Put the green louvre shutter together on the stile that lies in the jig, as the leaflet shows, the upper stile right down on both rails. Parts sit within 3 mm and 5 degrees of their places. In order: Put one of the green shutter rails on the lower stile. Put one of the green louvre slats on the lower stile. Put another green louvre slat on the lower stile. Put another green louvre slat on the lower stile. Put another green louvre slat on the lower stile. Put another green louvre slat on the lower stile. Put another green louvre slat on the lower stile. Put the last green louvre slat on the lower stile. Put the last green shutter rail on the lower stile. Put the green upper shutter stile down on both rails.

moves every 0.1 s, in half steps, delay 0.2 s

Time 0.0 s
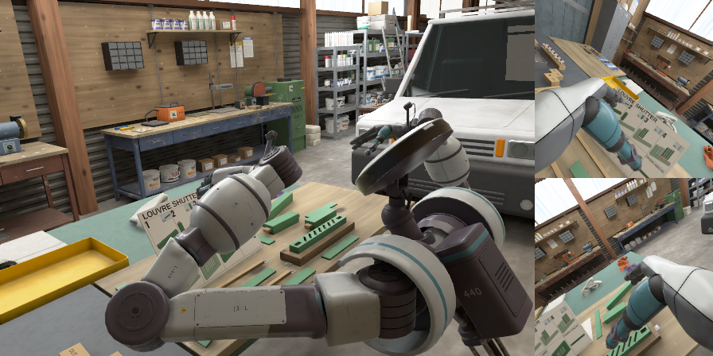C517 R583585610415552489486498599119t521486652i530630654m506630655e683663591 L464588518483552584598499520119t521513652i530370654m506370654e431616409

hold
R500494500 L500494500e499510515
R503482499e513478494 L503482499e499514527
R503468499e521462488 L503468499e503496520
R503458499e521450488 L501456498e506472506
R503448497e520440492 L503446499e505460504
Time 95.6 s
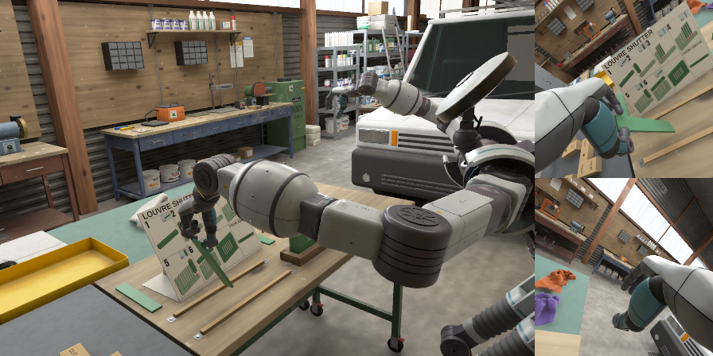C517 R579568742474587543454450573057t522519653i529596655m506597655e710584699 L449615488497600499574502433018t524469634i525417636m509444579e557580401

L592456552492516506500t500490496i502512495
L591456553492516506500t501488495i502513494
L589456555494516504500t501487494i502515493e508482496
L588456557494516504500t501485494i503516493e504478499
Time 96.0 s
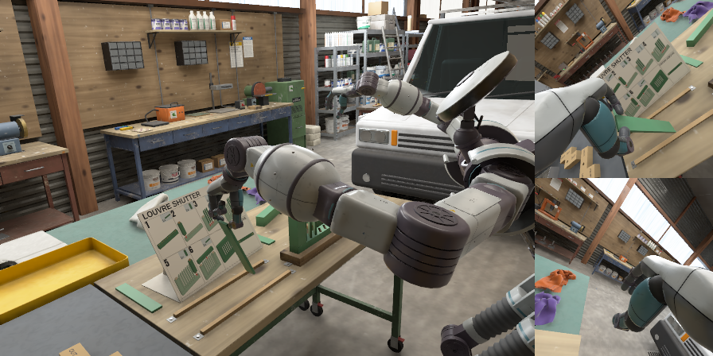C517 R579568742474587543454450573057t522519653i529596655m506597655e710584699 L468605499491599494567502426018t524469634i526417636m509444579e561577397

L588454558494516506500e497476508
L586452562494516506500
L584454563494516504500
L580456567496516505500
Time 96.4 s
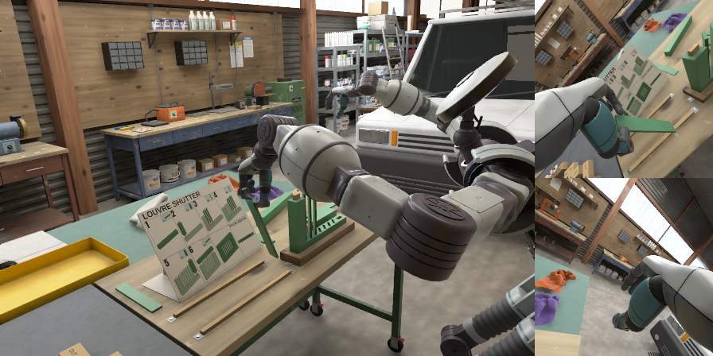C517 R579568742474587543454450573057t522519653i529596655m506597655e710584699 L486596511484598491558502418018t524469634i526417636m509444579e561573398

L577454570495516507500e479466531
L577452572495516507500e477458536
L575454575494514506500e471454545
L572456578495514507500t501487494i502514493e471450553
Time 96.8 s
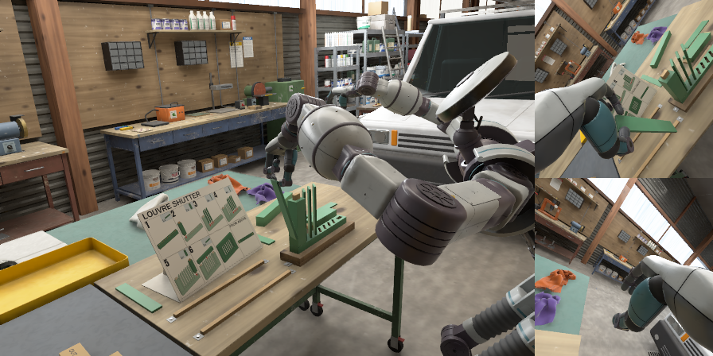C517 R579568742474587543454450573057t522519653i529596655m506597655e710584699 L503585525477597489548501412018t524469634i527417636m509444579e556566404

L568454579495516509500t501489495i501512494
L563454580495516509500t501490496i501511495m500500499
L560454583497516508500t500494497i501508496e472448568
L559456585497516508500e475446572
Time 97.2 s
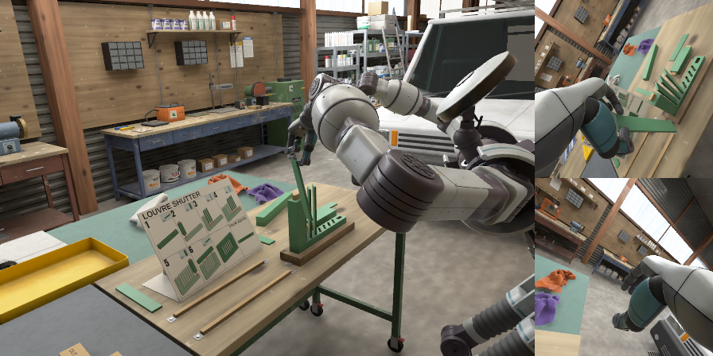C517 R579568743474587543454450573057t522519653i529596655m506597655e710584699 L519575542470595488537500407018t525469634i526417636m509444579e550555417

L557456586497516509500t500493497i501509496e469458582
L554458589497516509500i501508497e462472590
L551470590499516508500e469472589
L548486587499514508500e480466582
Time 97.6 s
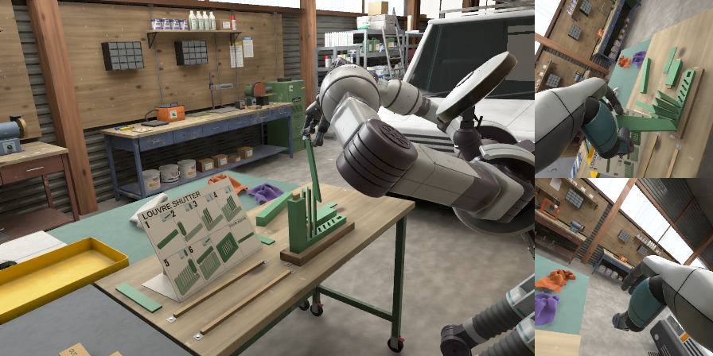C517 R579568742474587543454450573057t522519653i529596655m506597655e710584699 L531566560462592489526500404018t525469634i525417636m509444578e543546435

L542512579499512508500t500492497i502510496m500500501e483476572
L537538570499512508500t500494497i502508497e482492564
L530568559500512506500t500492497i502510496e480510552
L524588551501510504500t500490496i501511495e476524544
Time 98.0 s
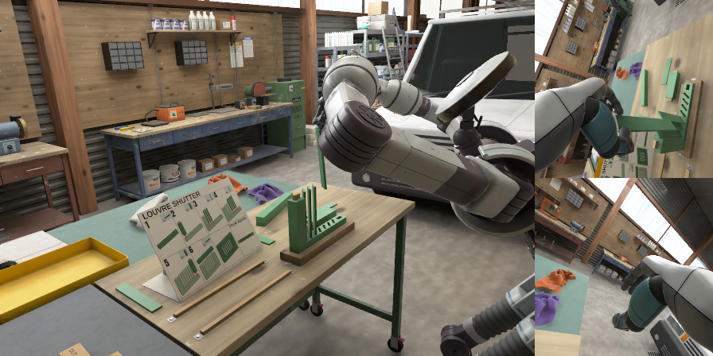C517 R579568743474587543454450573057t522519653i529596655m506597655e710584699 L541565579456589492517499401018t525469634i526417636m509444578e539540451

L520600545501508504500t500489496i501512495e475530542
L521602543501508504500t501487495i502514494e475534542
L520602539501508504500t501486494i503515493e478536545
L515598537501506504500t501485494i503516493e477538541
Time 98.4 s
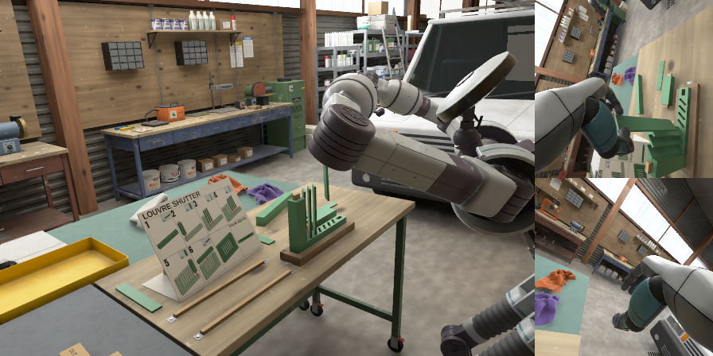C517 R579568742474587543454450573057t522519653i529596655m506597655e710584699 L546584590452587494510499401018t525469634i525417636m509444579e533546462

L503582527501506504500
L492568516
L480548502
L475530493502502501500t500489496i502512495m500500499
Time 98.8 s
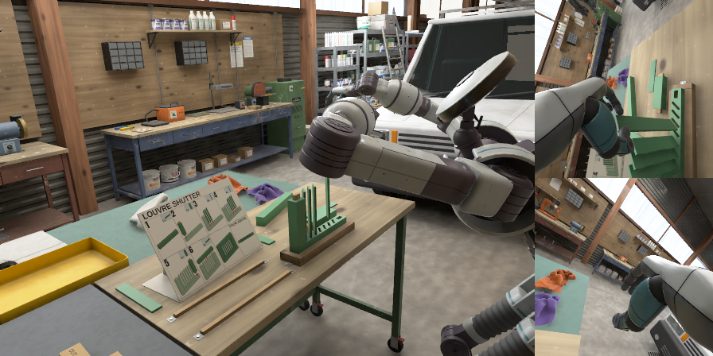C517 R579568743474587543454450574057t522519653i529596655m506597655e710584699 L547603597449586496506499400018t525469634i526417636m509444579e529554469

L478516490t500491496i501511496
L486510493t500493497i501508497
hold
hold
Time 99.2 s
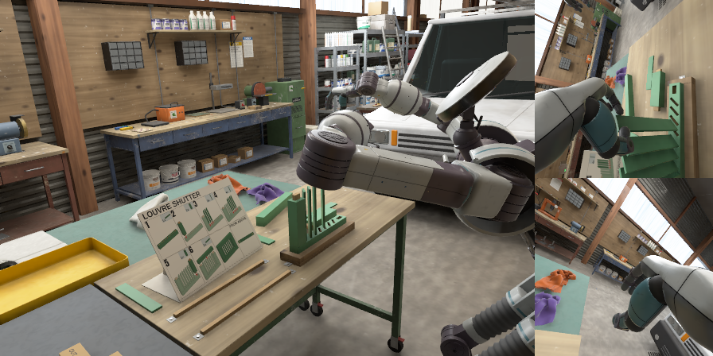C517 R579568742474587543454450573057t522519653i529596655m506597655e710584699 L543609596448586497505500400018t525469634i526417636m509444578e528558466

hold
hold
L492500493
L484502490500498500500
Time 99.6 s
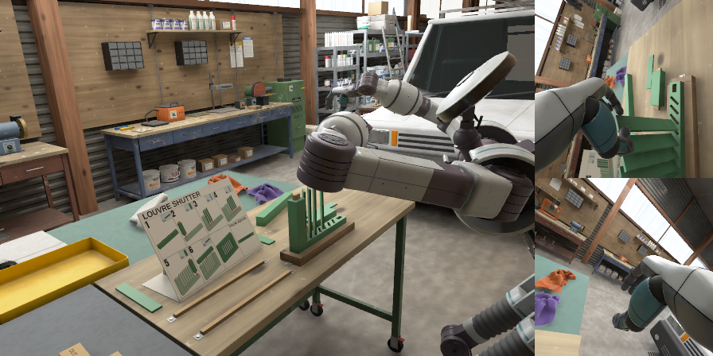C517 R579568743474587543454450573057t522519653i529596655m506597655e710584699 L542609596448586497505500400018t524469634i526417636m509444578e528559465

L486504491
L491506495500498500500e502498494
L495508496
L498510499
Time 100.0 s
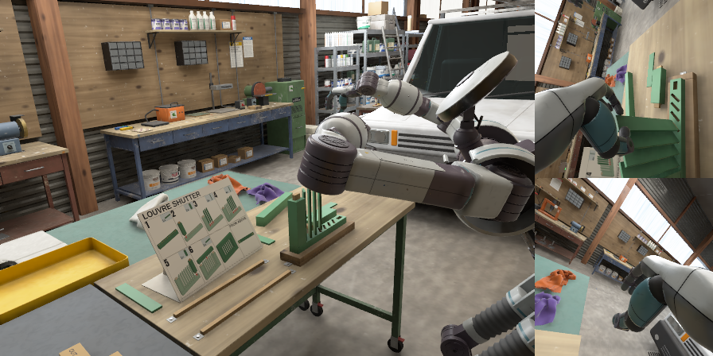C517 R579568742474587543454450573057t522519653i529596655m506597655e710584699 L540610595448586497506500400018t524469634i526417636m509444578e528559463

L500510500
L500508500
hold
hold
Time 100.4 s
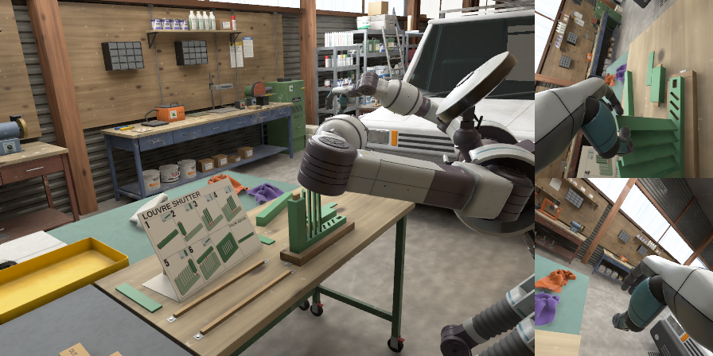C517 R579568743474587543454450573057t522519653i529596655m506597655e710584699 L539612594448586497506500400018t524469634i526417636m509444578e528560463

hold
L503502499
L505506498499498502500
L505510498501498504500
L505512498m500500501
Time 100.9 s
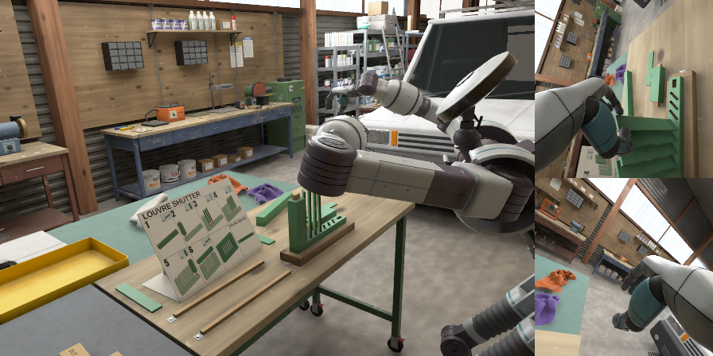C517 R579568743474587543454450573057t522519653i529596655m506597655e710584699 L540613594448585496507500400018t525469634i526417636m509444578e528560463

L503514497501498503500
L501516498
L501514498
L500510500
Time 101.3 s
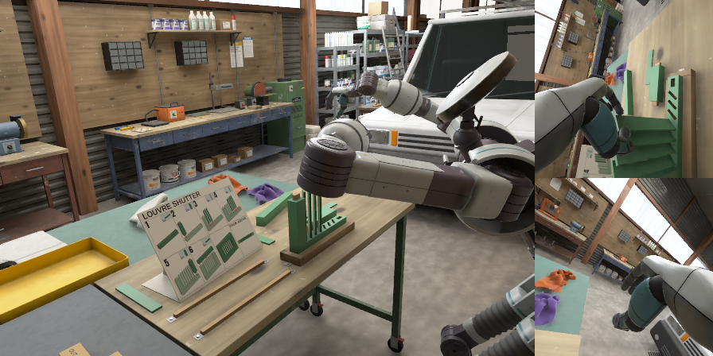C517 R579568743474587543454450573057t522519653i529596655m506597655e710584699 L540615594446584496508501400018t525469634i526417636m509444579e527562464

hold
Lt500492497i501510496
Lt501491496i502511495
Lt501489496i502513495
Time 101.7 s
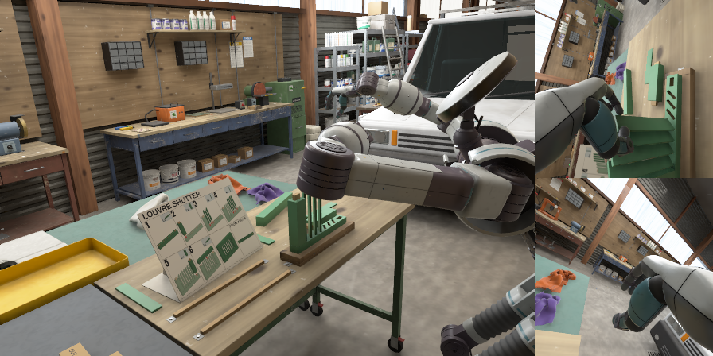C517 R579568742474587543454450573057t522519653i529596655m506597655e710584699 L540617594446584496508501400018t524469634i526417636m509444579e527563464

Lt501491497i502510496
L500502500t500497499i500504499
Lt500501500i500499500
hold
Lt500502500i500498500
L500498500t500503500i499496500m500501504
L500498500t500506500i499493499m500500507
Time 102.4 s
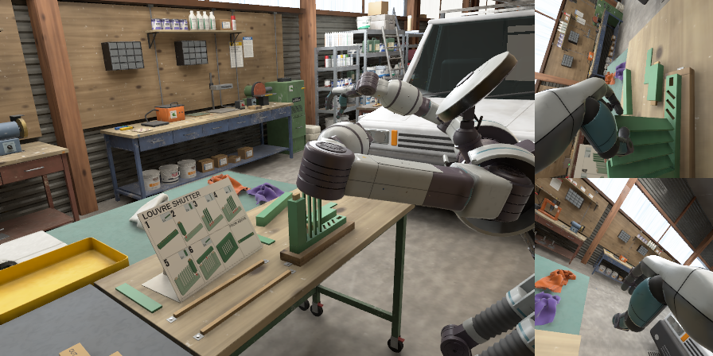C517 R579568743474587543454450573057t522519653i529596655m506597655e710584699 L540617594446584496508501400020t524470634i525416636m509444579e527563464

Lt500506500i499493499m500500507
Lt501503499m500500507
L500494500m500501506
L500488500m500501505
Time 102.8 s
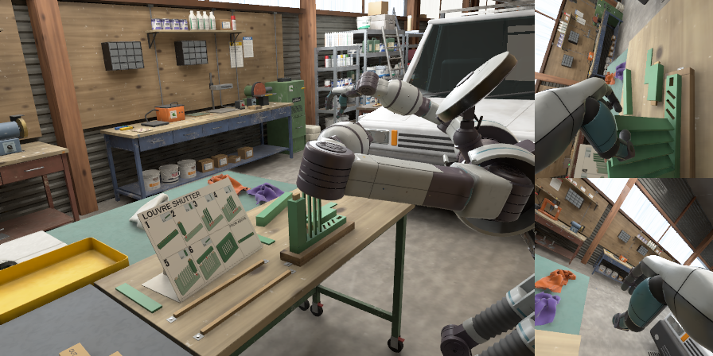C517 R579568742474587543454450573057t522519653i529596655m506597655e710584699 L540617594446584496508501400029t524476634i524408635m509445587e527563464

L502476501e505480498
L504464501m500500502e506476500
L508456501e507472498
L511454500e509470499
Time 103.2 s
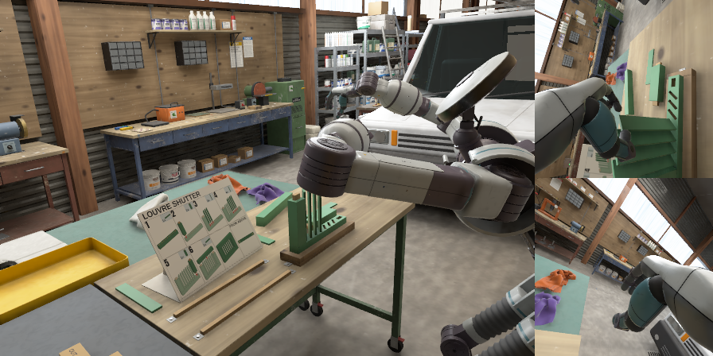C517 R579568742474587543454450573057t522519653i529596655m506597655e710584699 L541612594446584496508501400029t524476633i524408635m509446592e528560463

L510460501e506476500
L506472500e506482502
L502486501
hold
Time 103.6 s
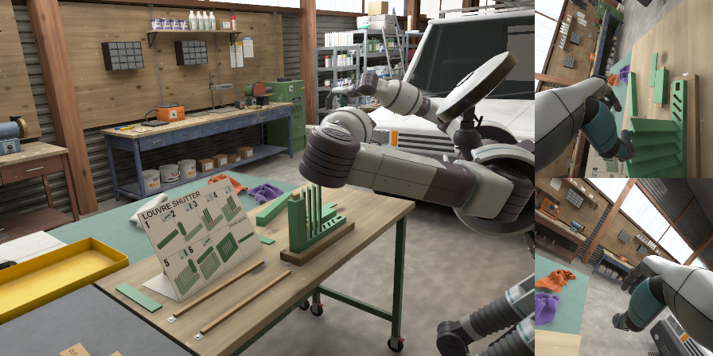C517 R579568743474587543454450573057t522519653i529596655m506597655e710584699 L543603594446584497508501400029t524476633i524408635m509446593e530554464

hold
hold
hold
B502505500
B504512500
